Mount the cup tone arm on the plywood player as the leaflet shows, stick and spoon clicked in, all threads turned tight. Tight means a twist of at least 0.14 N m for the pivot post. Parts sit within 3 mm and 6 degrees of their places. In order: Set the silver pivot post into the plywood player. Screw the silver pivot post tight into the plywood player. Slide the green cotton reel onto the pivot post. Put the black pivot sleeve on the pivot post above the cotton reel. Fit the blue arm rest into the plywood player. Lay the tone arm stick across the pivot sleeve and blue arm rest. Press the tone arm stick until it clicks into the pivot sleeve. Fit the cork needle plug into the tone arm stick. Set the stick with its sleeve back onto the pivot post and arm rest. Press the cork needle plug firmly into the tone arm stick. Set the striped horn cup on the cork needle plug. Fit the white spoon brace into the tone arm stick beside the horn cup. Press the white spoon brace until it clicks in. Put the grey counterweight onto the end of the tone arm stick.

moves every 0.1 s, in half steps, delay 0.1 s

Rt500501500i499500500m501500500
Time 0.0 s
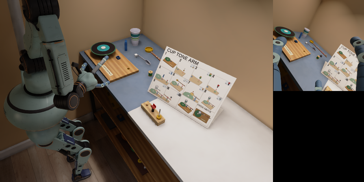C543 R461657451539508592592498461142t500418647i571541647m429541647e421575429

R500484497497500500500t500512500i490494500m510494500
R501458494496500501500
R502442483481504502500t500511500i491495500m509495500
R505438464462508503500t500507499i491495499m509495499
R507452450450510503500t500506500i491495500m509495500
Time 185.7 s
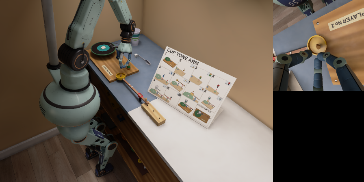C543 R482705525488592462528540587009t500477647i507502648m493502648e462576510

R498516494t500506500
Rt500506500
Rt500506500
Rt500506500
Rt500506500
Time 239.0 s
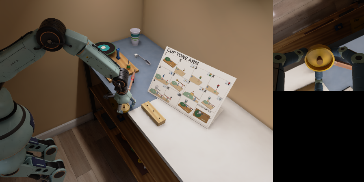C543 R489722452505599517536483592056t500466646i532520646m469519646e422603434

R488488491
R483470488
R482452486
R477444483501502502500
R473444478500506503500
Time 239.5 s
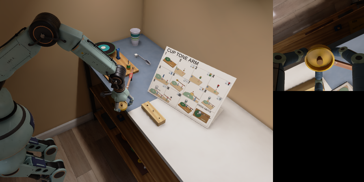C543 R485714449505598517536482592056t500466646i532520646m468519646e418597432

R466452465498516504500
R459464453498526504500
R457474447499530506500
R457480447498532507500
R457482447498532507500
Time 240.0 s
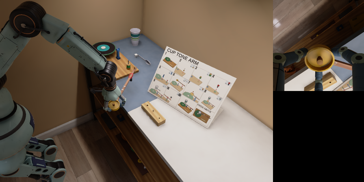C543 R476704439505599515552484584056t500466646i532520646m468519646e408585428

R457482447499532506500
R457482447499532506500
R458482449496532505500
R464484449496532505500
R469486453499532506500
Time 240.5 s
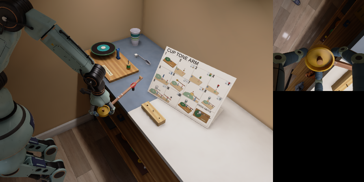C543 R463699422504599512578489562056t500466646i532520646m468519646e399578423

R475488457499532506500
R479490459496532505500
R483492461495532504500t500518494m532487486
R485494464498532504500
R489496466498532504500
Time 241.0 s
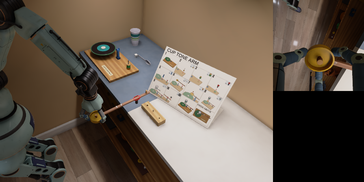C543 R457696411503600509593494535056t500466646i532520646m468519646e394574419

R493496465497530502500
R496496468497530502500
R497496470497532502500
R498498471497530502500
R499498473497530502500
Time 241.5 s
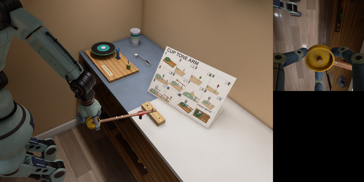C543 R456695402503600506600497506056t500466646i532520646m468519646e393574416

R502500473497530502500
R504500472498530501500
R505500474498530501500
R506502475497530502500
R507502477496530501500
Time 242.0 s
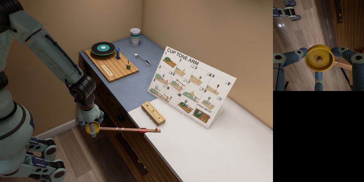C543 R456695395502600504598499480056t500466646i532520646m468519646e395575414

R507502477497530500500
R507500477497530500500
R507502477497528500500
R507502477497530500500
R509502476497530500500
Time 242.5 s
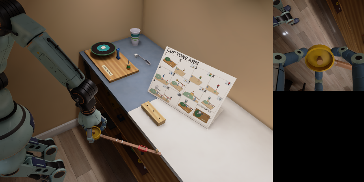C543 R458696388502600501587499451056t500466646i532520646m468519646e397576411

R508500474497530500500
R506502475497530500500
R507502477497530500500
R507502477497528500500
R506500475496530501500
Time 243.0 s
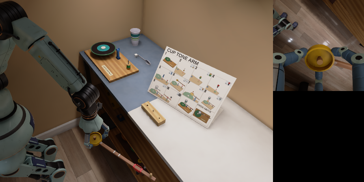C543 R461696381502600498569498428056t500466646i532520646m468519646e399578409

R507500477497530500500
R507502477497530500500
R507502477497528500500
R507500480496524498500
R503502485496518498500
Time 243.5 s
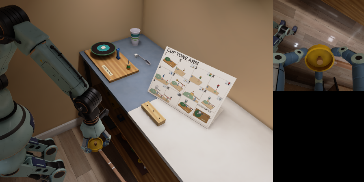C543 R463697374501600496547496412056t500466646i532520646m468519646e401580406

R502502493499510498500
R500500497500504500500
hold
hold
Ri467486484m533488486
B502500500
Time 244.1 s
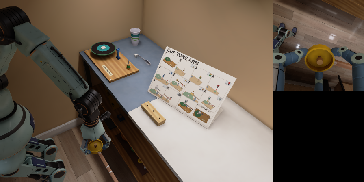C543 R463697373501600495540495409056t500466646i532520646m469519646e402581405

B505500500
B505500500
hold
R500500500 B501500500
hold
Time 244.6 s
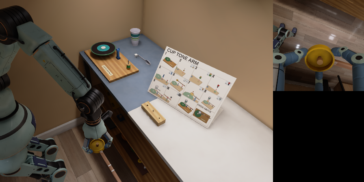C543 R465697374501600495541495409056t500466646i532520646m469520646e403581406

B501500500
hold
B502500500
hold
B502500500
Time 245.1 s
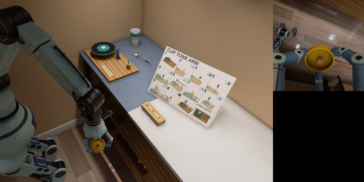C543 R465697374501600495541495409056t500466646i532520646m469520646e404581406

B503500500
B503500500
B503500500
B504500500
B504500500
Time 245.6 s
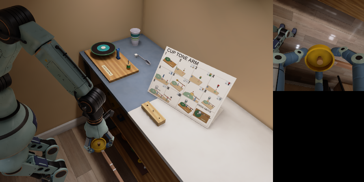C543 R466697375501600495541495409056t500466646i532520646m469520646e405581407

B504500500
B504500500
B505500500
B505500500
B505500500
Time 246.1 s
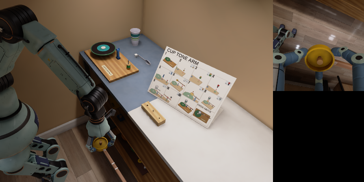C543 R468697376501600495541495409056t500466646i532520646m469520646e407581408

B505500500
Rt500517495i466487484 B505500500
B505500500
B505500500
B505500500
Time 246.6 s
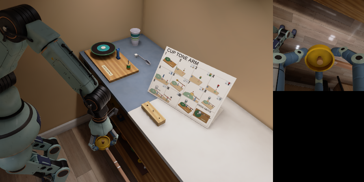C543 R470697377501600495541495409056t500466646i532521646m469520646e409581410

B506500500
B506500500
B505500500
B505500500
B505500500
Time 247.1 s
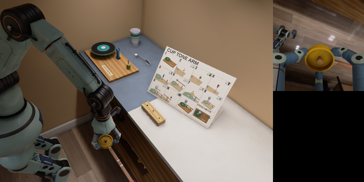C543 R473697379501600495541495409056t500466646i532521646m469520646e411581411

B505500500
B505500500
B505500500
B505500500
B505500500
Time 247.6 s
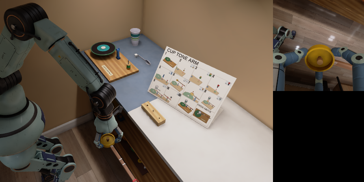C543 R475697381501600495541495409056t500466646i532521646m469520646e414581413

B505500500
B504500500
B504500500
B503500500
B503500500
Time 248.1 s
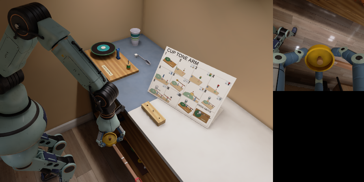C543 R477697382501600495541495409056t500466646i532521646m469520646e416581414

B503500500
B503500500
B502500500
B502500500
hold
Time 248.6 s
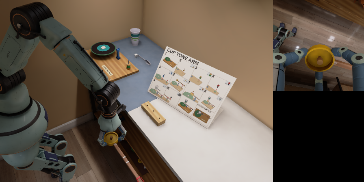C543 R479697383501600495541495409056t500466646i532521646m469520646e417581415

B501500500
B501500500
hold
hold
B502500500
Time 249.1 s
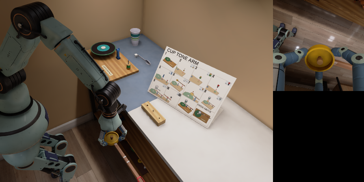C543 R479697383501600495541495409056t500466646i532521646m469520646e418581416

B505500500
B505500500
hold
hold
hold
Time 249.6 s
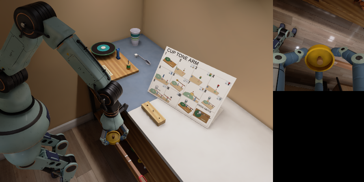C543 R481697384501600495541495409056t500466646i532521646m469520646e419581416

B501500500
hold
B502500500
B502500500
B503500500
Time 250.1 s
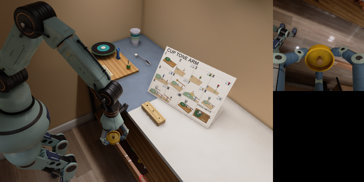C543 R481697384501600495541495409056t500466646i532521646m469520646e419581417

B503500500
B503500500
B503500500
B503500500
B504500500
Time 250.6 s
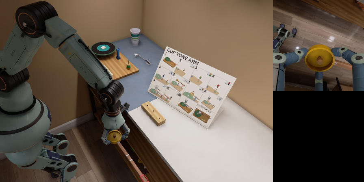C543 R482697385501600495541495409056t500466646i532521646m469520646e421581418

B504500500
B505500500
B505500500
B505500500
B504500500
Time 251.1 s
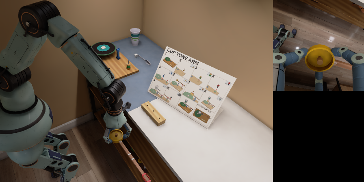C543 R484697386501600495541495409056t500466646i532521646m469520646e423581419

B505500500
B505500500
B505500500
B505500500
B506500500
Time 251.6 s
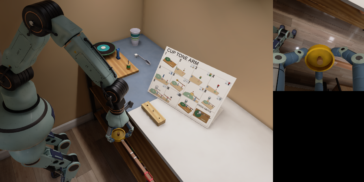C543 R486697388501600495541495409056t500466646i532521646m469520646e425581420

B506500500
B505500500
B505500500
B505500500
B506500500
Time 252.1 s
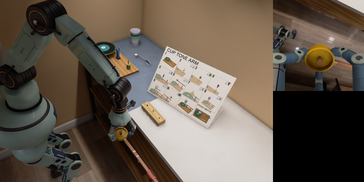C543 R489697390501600495541495409056t500466646i532521646m469520646e427581422

B505500500
B505500500
B505500500
B505499500
B504499500
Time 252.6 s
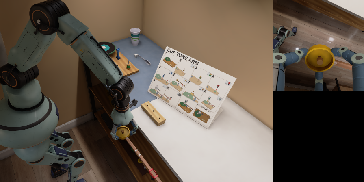C543 R491697391501600495541495409056t500466646i532521646m469520646e430581423

B504500500
B504501500
B504500500
B504500500
B503500500
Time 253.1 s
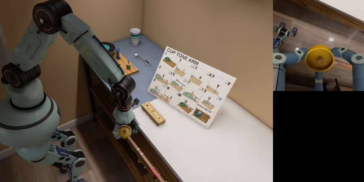C543 R493697392501600495541495409056t500466646i532521646m469520646e432581425

B503500500
B503500500
hold
B502500500
hold
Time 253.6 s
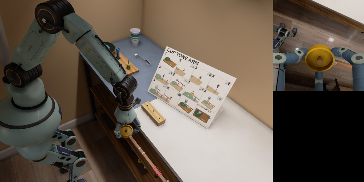C543 R495697393501600495541495409056t500466646i532521646m469520646e433581425

B501500500
hold
B501500500
hold
B503500500
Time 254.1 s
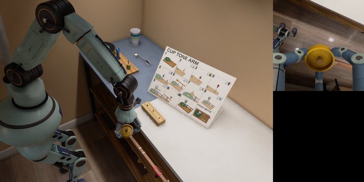C543 R495697393501600495541495409056t500466646i532521646m469520646e434581426

B505500501
B505500500
hold
hold
Rt500516495
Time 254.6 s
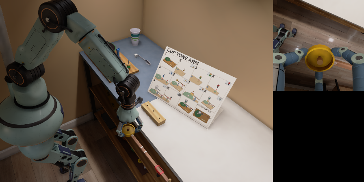C543 R497697395501600495541495409056t500466646i532521646m469520646e435581427

B501500501
hold
B502500500
hold
B502500500
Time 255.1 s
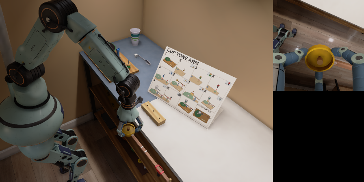C543 R497697395501600495541495409056t500466646i532521646m469520646e435581427

B503500500
B504500500
B504500500
B503500500
B503500500
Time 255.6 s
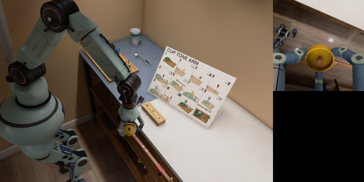C543 R498697396501600495541495409056t500466646i532521646m469520646e437581428

B504500500
B505500500
B505500500
B505500500
B505500500
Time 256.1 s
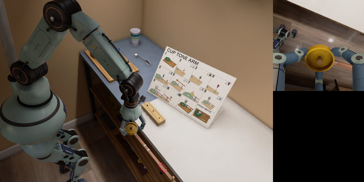C543 R500697397501600495541495409056t500466646i532521646m469520646e439581429

B505500500
B505500500
B505500500
B505500500
B505500500
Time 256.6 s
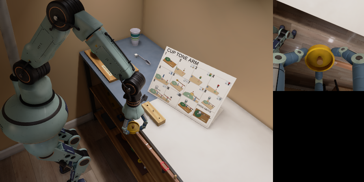C543 R503697398501600495541495409056t500466646i532521646m469520646e441581431

B505500500
B506500500
B506500500
B505500500
B505500500
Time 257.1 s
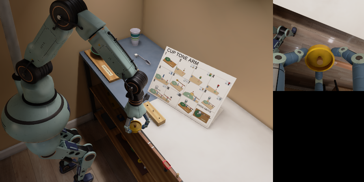C543 R505697400501600495541495409056t500466646i532521646m469520646e444581432

B505500500
B505500500
B505500500
B505500500
B504500500
